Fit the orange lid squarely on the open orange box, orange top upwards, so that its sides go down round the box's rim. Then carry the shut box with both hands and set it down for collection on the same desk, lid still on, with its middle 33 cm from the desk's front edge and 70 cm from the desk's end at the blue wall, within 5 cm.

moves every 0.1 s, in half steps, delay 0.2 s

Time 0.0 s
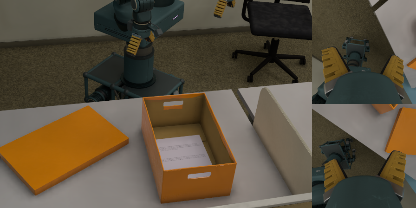C538 R497747655500600500446500416087e465650717 L585736720500600500446500416087e559657794

hold
R500504500 L500504500
R500518500e500518500 L500516500e500518500
R500534500e500536502 L500534500e500536500
R500548500e500546500 L500548500e500546500
R500554500e502546496 L500554500e502546498
R500552500e502546496 L500552500e502546498
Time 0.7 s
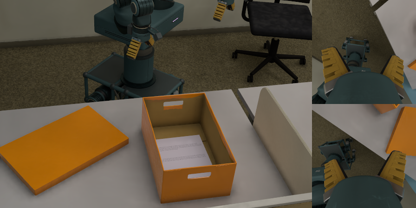C538 R497752655500600500446500416087e465654717 L585742720500600500446500416087e559660794

R502544500e500542500 L500544500e500544498
R500542500e500542500 L500542500e500542500
R498542500e500542500 L500542500e500542500
R500536500e498540502 L500536500e498540502
R500526500e496538508 L500526500e498538504
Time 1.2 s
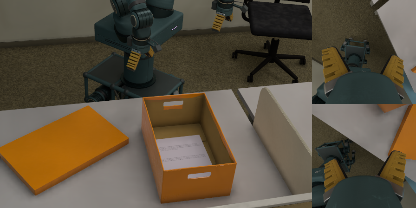C538 R497765655500600500446500416087e466666716 L585755720500600500446500416087e559672794

hold
hold
hold
hold
hold
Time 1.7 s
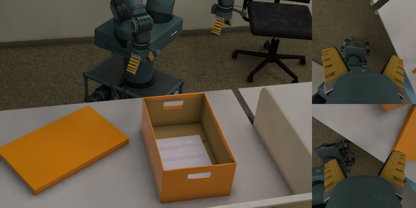C538 R497769655500600500446500416087e465673717 L585759720500600500446500416087e559679794

R492508492500502500500 L494506494498500502496
R482516482 L486510486496500502488
R467528467500506500500 L478514476492498504500
R455538453500508500500 L471518470490498506481
R443548441500510500500 L465524465488498508500
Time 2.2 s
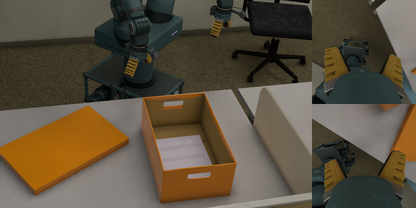C538 R495771652500600500445500416087e465674716 L583760718499600498446498416076e559679793

R435556433500510500500 L459528459486498508484
R433560429500510500500 L453530451484498510500
R431558431498512500500 L449532449482498510480
R431558429498512500500 L447534445480496512500
R431558427498512500500 L447534445482496512480
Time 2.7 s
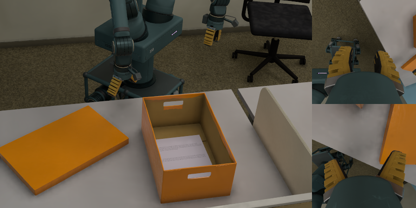C538 R479785635500600501438501422087e468682702 L573767707491599486449483416046e559682789

R431560427500512500500 L451530449482498510500
R433558431500512500500 L457528455484498510480
R439550439498510500500 L463524463486498508500
R449544447498508500500 L469520469488498506500
R465530463498506502500 L476514476492498506500
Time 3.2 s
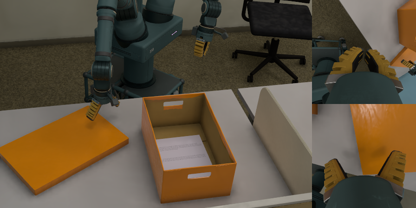C538 R461800617500600501429501429087e466699685 L560775693483594470453466418000e559687782

R478520476 L484510482494498504500
R490510488498502500500 L492506490496500502500
R498502496
hold
hold
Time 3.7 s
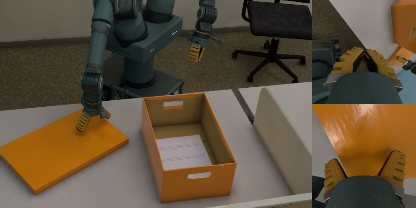C538 R454806609500600500426500432087e463710678 L555778688480591465455460420000e560690778

R500510498 L494504494498500502500
R498518498 L486510486496498504500
R498526498 L478516476492498504500
R498528498 L471518468488498506500
R498526500 L463522463486498508500
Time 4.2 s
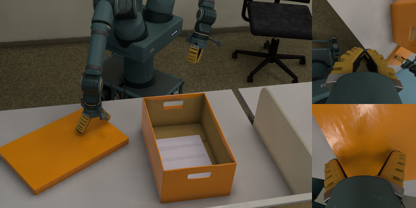C538 R454809609500600500427500432087e463711678 L553779686479590463457457421000e560691777

R500522502 L457528455486498510500
R506516514500498500500 L449532449484498510500
R515516530502492500500 L447536445480496510500
R525516556502484502500 L445536443480496512500
R533516575500478502500 L445536443480498512500
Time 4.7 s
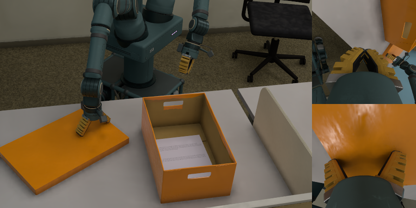C538 R454812610501600499427500431087e462713676 L542786675473583451462444427000e561698770

R538516587500476502500 L445536441480498512500
R538516591502474500500 L445534443480496512500
R538516591502472502500 L449532447482496510500
R538516593500472502500 L453530451482496510500
R536516589500472500500 L461526457484498508500
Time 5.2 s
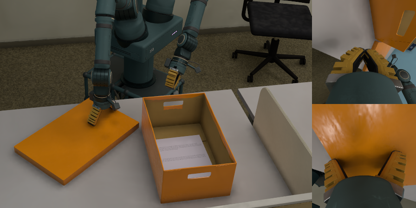C538 R463812631500600500444500417087e464699686 L527797658466568436472427438000e561717758

R534516585502474500500 L467524465488498508500
R527516570502480502500 L474516472490498506500
R519516550500486502500 L482512480
R510516528 L492506488496500502500
R502516514500496500500
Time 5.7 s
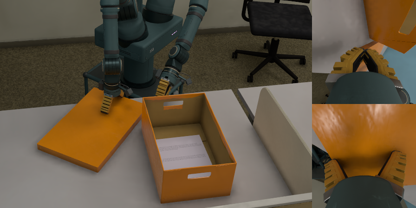C538 R470812648500600500459500409087e465692691 L519801650463560429477420445000e561728753

hold
R500516506
hold
R498508506 L496502496
R490498510 L494504492
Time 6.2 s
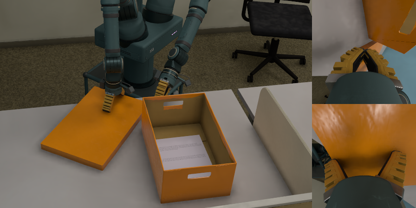C538 R471812650501600500461500408087e465691692 L518802649463559428478419446000e561730752

R468488519498500496500 L492504488
R444480525496500492500 L490504488
R423484533494500488500 L488504488500502500500
R409492540494500486500 L490504486
R403496544494502486500e443492535 L492504486
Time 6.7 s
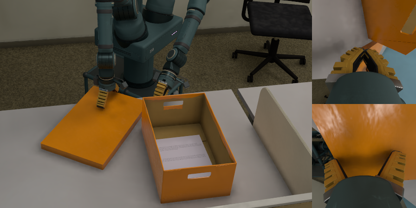C538 R460809655506600498462500408087e457687698 L516803647462559428477419446000e559732751

R403496544494502486500e449494531 L490504488
R415502540494500488500 L490510488
R429514531496500490500 L492518490
R456528519498500492500 L492534496
R484538506 L490540500
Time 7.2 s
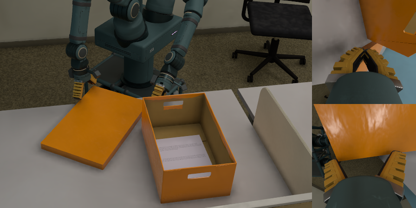C538 R438809665516598493460500408087e445686705 L514805644462559429477419446000e556734749

R506536498 L484538504
R518524492 L480524506
R522512490 L478512508
R522506492 L478504504500502500500
R516502492 L482500500
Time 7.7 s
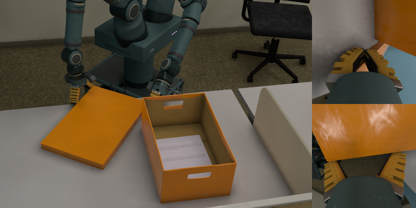C538 R437817665519598492460500408087e439692702 L510813644462559429477419446000e554740747

R516500494 L478502502
R516500496 L476502504
L478502504
hold
hold
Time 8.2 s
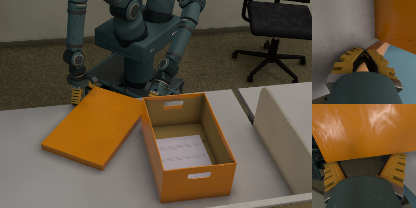C538 R438817664518598492460500408087e440692701 L509813644463559428477419446000e553740746

R514492498 L480494506
R514480498 L480480506
R514456498 L480456506
R514434498 L480436506
R514410498 L480412506
R514398498 L480398506
